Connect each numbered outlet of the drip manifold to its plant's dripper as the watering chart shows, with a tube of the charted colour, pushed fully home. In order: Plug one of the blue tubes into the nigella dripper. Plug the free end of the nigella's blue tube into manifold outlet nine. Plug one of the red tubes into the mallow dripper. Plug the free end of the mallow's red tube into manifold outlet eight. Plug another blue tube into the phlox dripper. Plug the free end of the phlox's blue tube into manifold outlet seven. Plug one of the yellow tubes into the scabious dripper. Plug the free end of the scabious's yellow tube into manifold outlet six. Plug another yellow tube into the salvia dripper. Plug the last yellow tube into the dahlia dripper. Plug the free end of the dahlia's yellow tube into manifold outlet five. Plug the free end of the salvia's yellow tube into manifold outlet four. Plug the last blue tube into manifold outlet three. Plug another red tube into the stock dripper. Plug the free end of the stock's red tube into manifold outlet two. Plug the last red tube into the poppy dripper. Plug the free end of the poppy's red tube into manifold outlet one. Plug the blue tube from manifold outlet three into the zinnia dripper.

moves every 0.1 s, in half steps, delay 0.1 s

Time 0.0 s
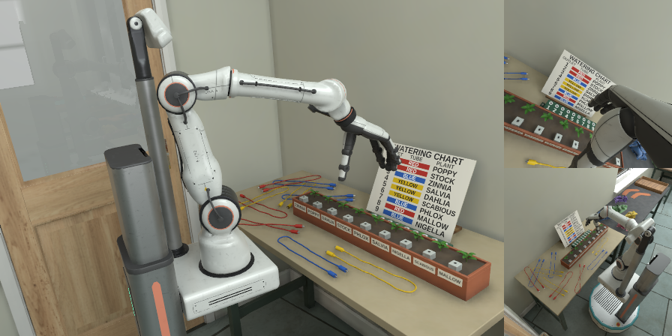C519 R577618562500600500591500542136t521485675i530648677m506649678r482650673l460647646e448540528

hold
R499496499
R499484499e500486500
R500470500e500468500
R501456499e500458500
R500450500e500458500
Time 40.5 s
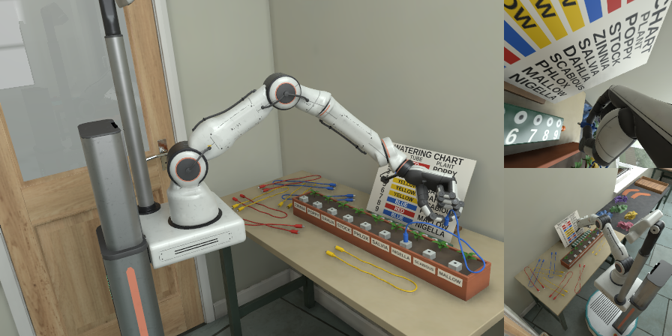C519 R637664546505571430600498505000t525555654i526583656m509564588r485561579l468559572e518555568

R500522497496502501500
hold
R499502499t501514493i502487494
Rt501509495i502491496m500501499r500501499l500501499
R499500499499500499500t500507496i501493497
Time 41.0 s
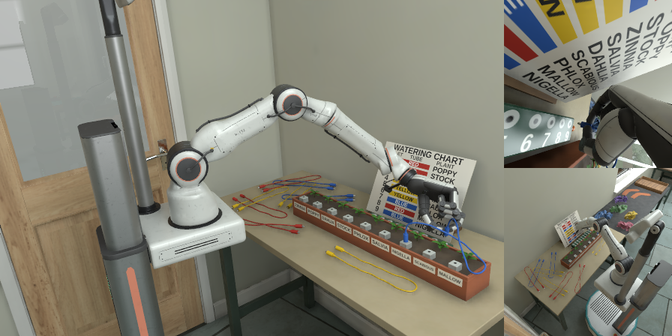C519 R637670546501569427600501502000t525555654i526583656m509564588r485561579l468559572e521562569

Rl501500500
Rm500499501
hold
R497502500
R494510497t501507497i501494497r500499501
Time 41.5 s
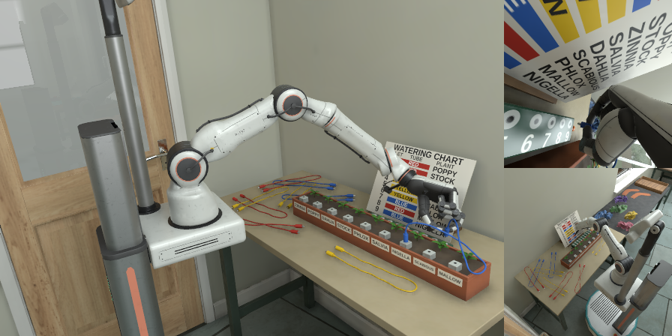C519 R637671546502568427600500502000t525555654i526583656m509564589r485562578l468560571e521562569

R493514496t501506497
R493516496
R494514497i501495498
R496514499t500506497
R499508499
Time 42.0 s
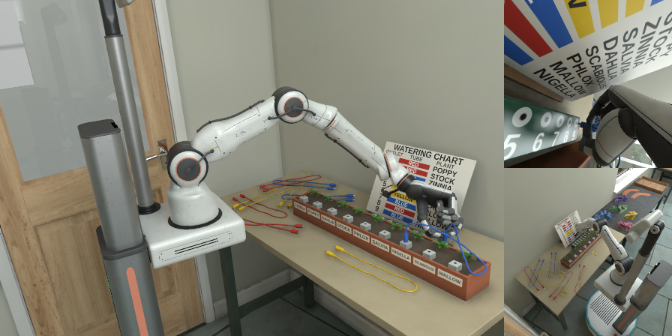C519 R636675545502568427600500502000t525555654i526583656m509564589r486561579l468560572e522563569

R500502497
R500502497
R499502501
R496504507t501506497i501494497
R496504510t502508496i501493496
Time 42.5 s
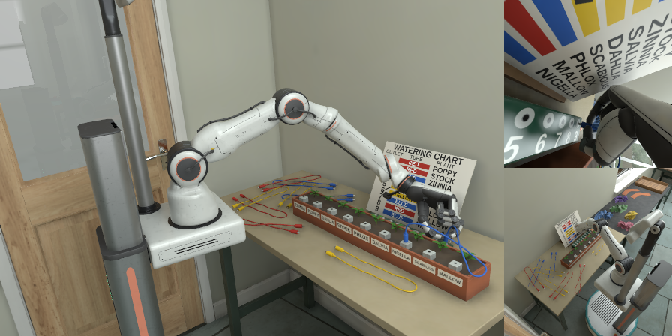C519 R636676545502568427600500502000t524555654i526583656m509564589r486561579l468560572e523565569

R496504507t502509496i501492496
Rt503510495i502490495
R497502503t503511494i502489494
Rt503513494i502488494
hold
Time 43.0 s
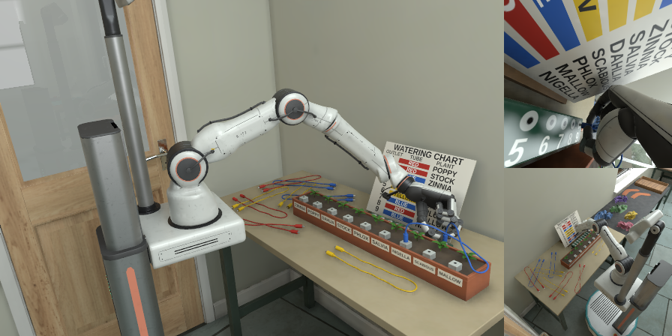C519 R636677546502568427600500502000t524555654i525583656m509564589r486561579l468560572e523565570

hold
R497502503t504519489i504481489m500500501l501499501
R497502506t505525485i505476485
Rt505526484i505475484
hold
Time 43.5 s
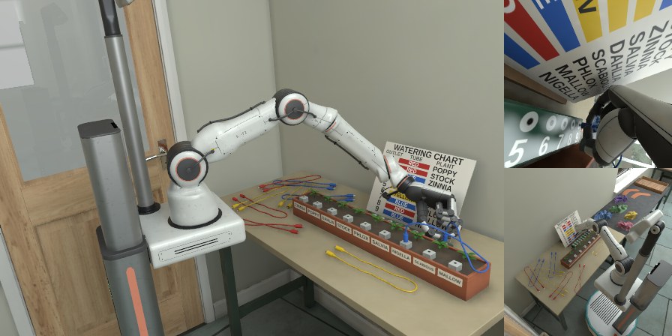C519 R636677546502568427600500502000t524555654i526583657m509564589r486561580l469559572e523565570

R496506504i505474484l500501500
R496512504t505526484
R494514506
R493516504
R493516504
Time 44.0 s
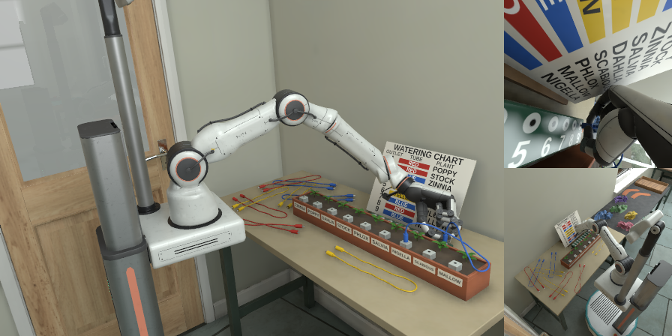C519 R636677547502568427600500502000t523556654i525583657m509564589r486561580l468560572e523566570

R490516504
R492516506
R494516506
R496518504
R497518503
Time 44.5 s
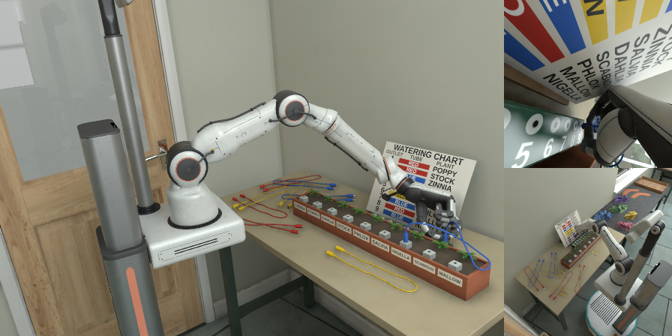C519 R636678547502568427600499502000t522556654i525584657m509564589r486561580l468560572e523566571

hold
R493516502
R493512502
R494508503
hold
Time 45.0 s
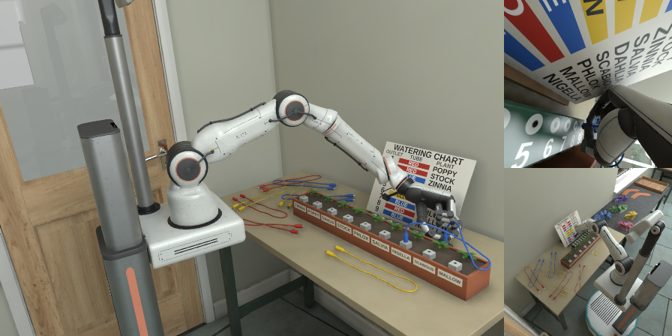C519 R636678547502568427600499502000t522556654i525584657m509564589r486561580l468560572e523566571

R494508503
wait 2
R493506499
R491506497
R494510497
R494514497
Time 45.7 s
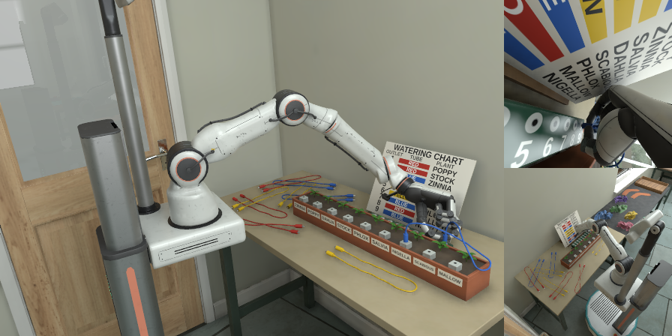C519 R636678547502568427600500502000t523556654i525584657m509564589r486561580l468560572e523566570

R493518499
R492520500
R492520503
R493516507
R493516504
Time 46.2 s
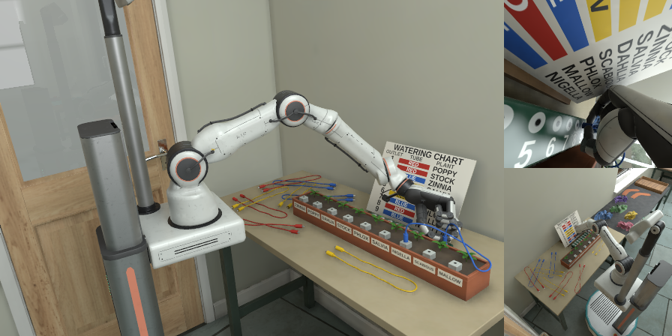C519 R636679547502568427600499502000t523556654i525584657m509564590r486561580l468560572e523567570

R493514502
R493510502
R494506500
hold
hold
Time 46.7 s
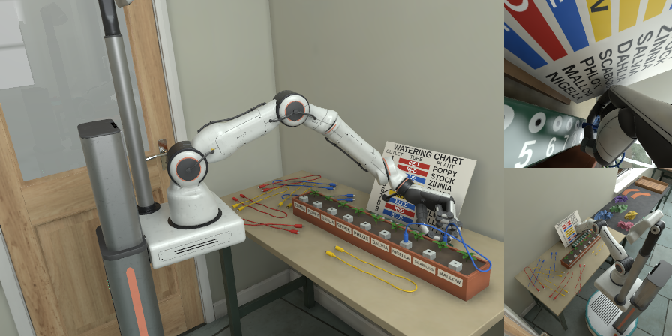C519 R636679547502568427600499502000t523556654i525583657m509564590r486561580l468560572e523566570

R496504501t503514493i503486493
R496502501t499500500i500499500
Rt500499500i500501500
Rt500498500i499502500
Rt501497500i500502500
Rt500497500i499503500
Rt500497500i500504500
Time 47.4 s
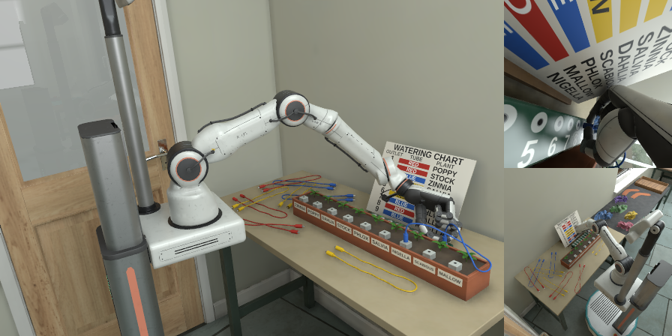C519 R635679547502568427600500502000t523554654i525585657m509564590r486561580l468560572e523566570

hold
hold
R499496501t500496500i499503500m500500502r500499501l500499501
R500484508t501491500i499508499m500499507r500496504l501497504
R502472518t501491501i499508499m500498510r500497509l502496506
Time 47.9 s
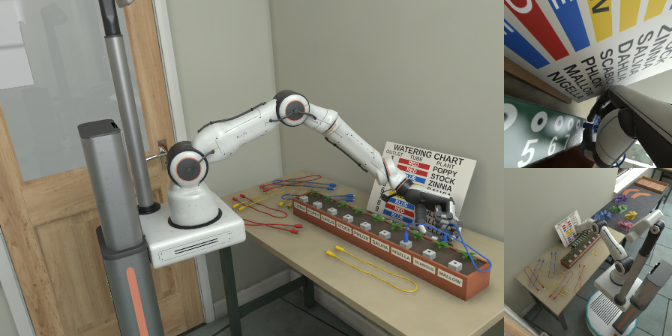C519 R635679547502568427600500502007t523549654i524590657m509564591r486560580l468559573e523566570

R500466523i499506499m500498510l501499506
R499470524m500499508r500500505l501499504
R498472523t501499500r500500503
R493466521500502500500m500501503r500500503l501500502
R479436522507508496500i500499501r500500503l501500502
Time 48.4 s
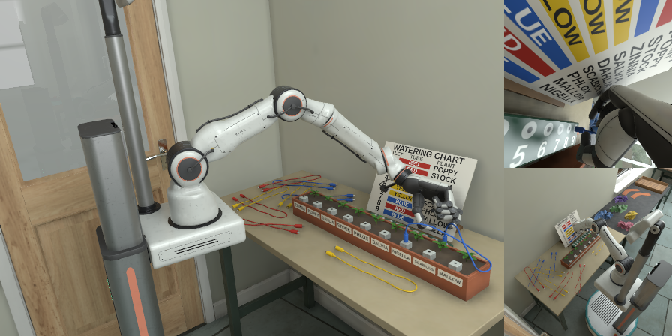C519 R636671553502568427600500502017t524541655i524598656m509561604r486557590l469555580e521563573

R459410522513516490500i500496501r500500503l501500503
R444398521517522486500i501495501
R433402524521526484500l500500502
R420414528525532483500
R407430530527534481500
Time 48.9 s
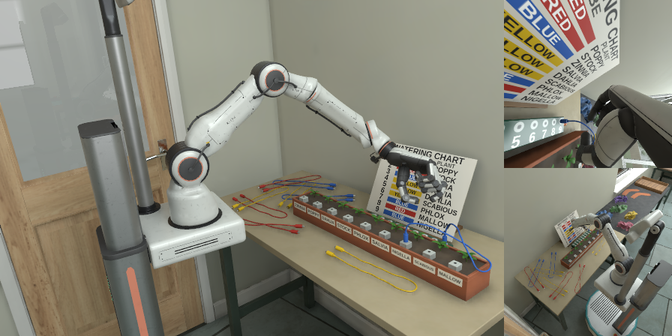C519 R622648561501579439598487484015t524541655i525593657m509562605r486557593l470555584e509543573

R400452531525536483500
R392464532527538481500
R389476534527538481500
R386480534528538483500
R383484534529538481500
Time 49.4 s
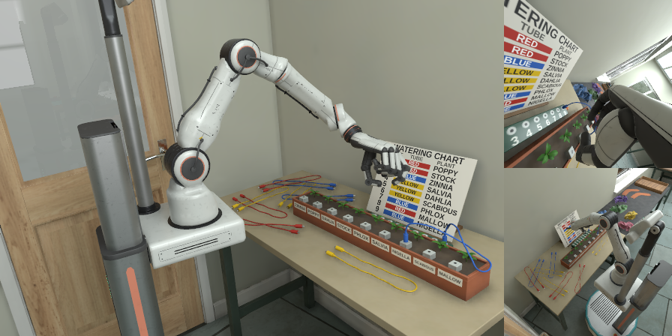C519 R594638572503592462583476449015t524541655i525593657m509562605r486557594l470555584e489525573

R385486533529538481500
R385490533528538483500
R385492536529538481500
R385498539529538481500
R385506539529538481500
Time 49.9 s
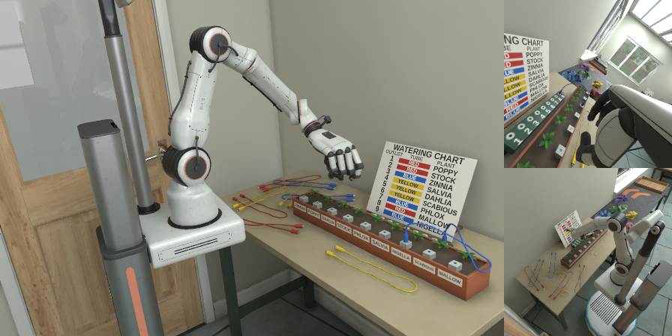C519 R567635582515598484558478422015t524541655i525593657m509562605r486557594l470555584e469514570

R388520541529538481500
R389532543529540481500
R396544541529538484500
R402556541528538485500
R409570540528538485500
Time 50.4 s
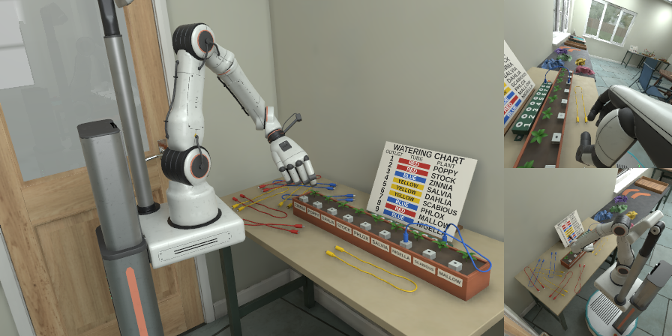C519 R536642597536593503519496402015t524541655i525593657m509562605r486557594l470555584e457511569

R416582535525538485500
R427594530522536488500
R441602524521534493500
R455600515518532495500
R468590510514526497500
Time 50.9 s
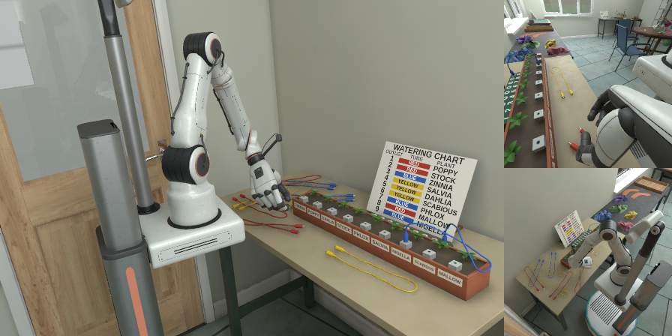C519 R518663606551586506489514402015t524541655i525593657m509562605r486557594l470555584e461518588

R476574507510518501500
R482558505507514501500
R492532500
R497512497503502503500
hold
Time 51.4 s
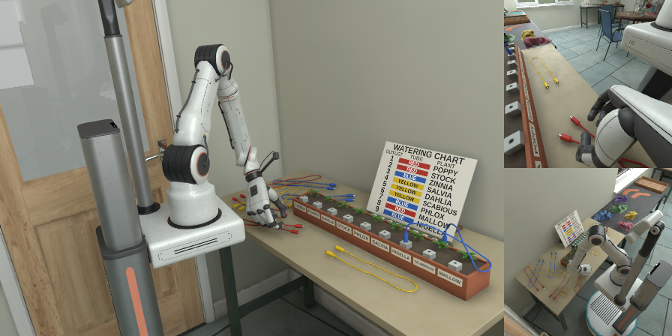C519 R513681608555584504473522406015t524541655i525593657m509562605r486557594l470555584e465528602

hold
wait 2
R500500497
R500500494
hold
hold
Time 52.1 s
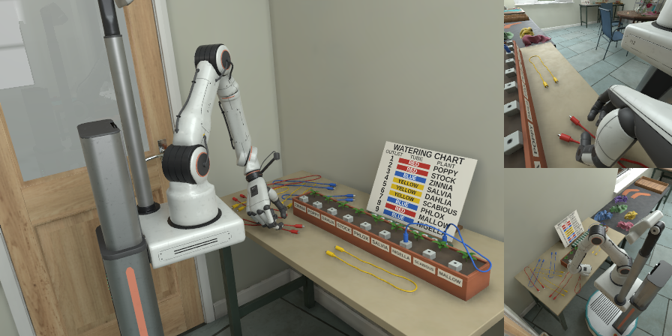C519 R513682608554584504472522406015t524541655i525593657m509562605r486557594l470555584e466528602

hold
R518508487500504500500
R535518475500506500500
R542524471500508500500
R538522475500508500500
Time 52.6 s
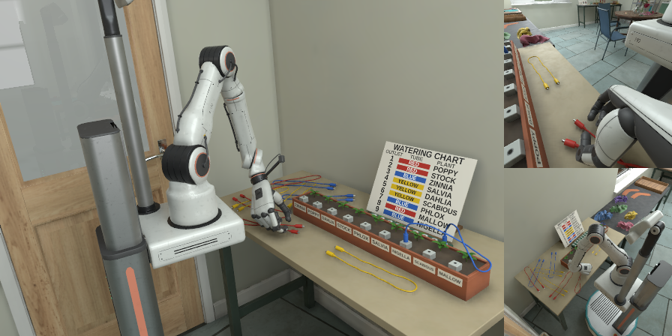C519 R518685605554584502470522407015t524541655i525593657m509562605r486557594l470555584e469530602

R522522483
R507520493
R499518499
R500514500
Rt500501500i499498501
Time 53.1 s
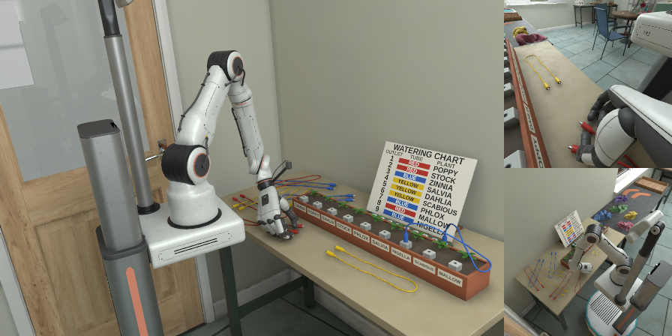C519 R522690601554584500467521408014t524541655i526591655m509562605r486557594l470555584e475534604

R500510503t500503500i499497502
Rt500503500
Rt500504500i500498502
Rt500504500i500498502
Rt500504500
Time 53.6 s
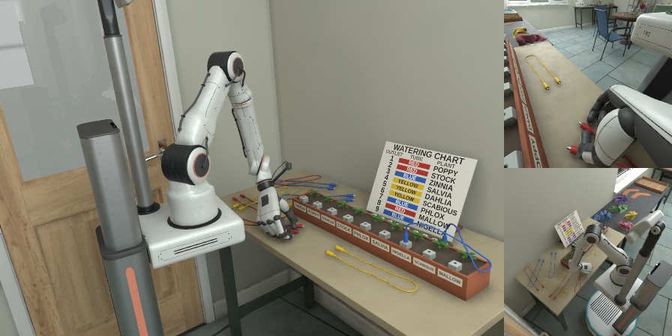C519 R521690601553585500467520408008t525545655i526586655m509562605r486557594l470555584e475535605

Rt500504500i499498502
Rt500504500i499498502
R503506503t499504500i499498502
Rt500504500i500497502
Rt500499499i500497501
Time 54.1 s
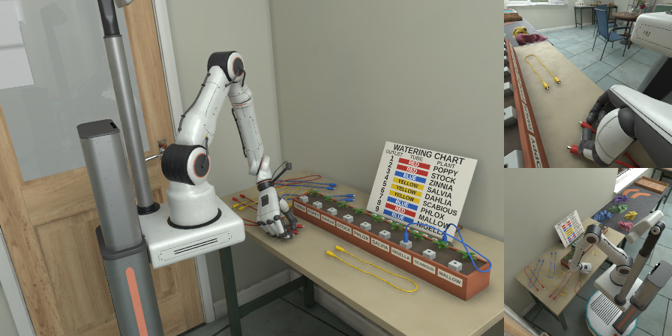C519 R521690601553585500467520408000t524551655i526582655m509562605r486557594l470555584e475535605

Rt501502498i500499500
Rt501508495i500495497m500500496r500500497l501501497
Rt501509496m500499495r500500496l501501496
Rt501509497i501494497r500500496
Ri501493497m500500495r500500496l500501497
